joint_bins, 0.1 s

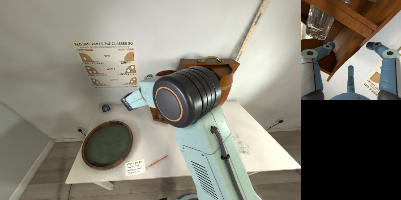R joints -34 32 98 76 -69 -134, 636 155 395, 84 -53 -14, 54 84 0, 87, tips 0 -52 147, 45 26 147, -45 25 147. Torso joints 306. Base. Head -3 43. Camera 53 206 784, 73 -4 -68, -5 -100 0

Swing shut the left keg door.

128 124 136 129 125 132 157 128 128 128 128 128 128 128 128 128 128 128 128 128 128 128
